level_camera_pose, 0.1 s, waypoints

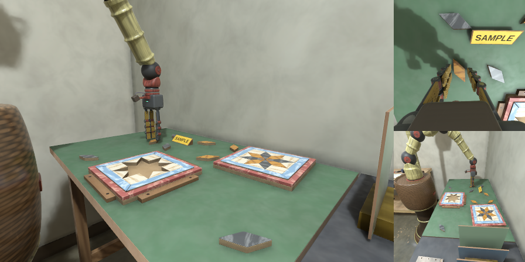R -192 203 898, 0 100 0, 73 0 -69, 44. Camera 1059, 0 20 98, 100 0 0
R452551475500600500573500431044

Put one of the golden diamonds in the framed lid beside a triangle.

R452551475500600500572500431044
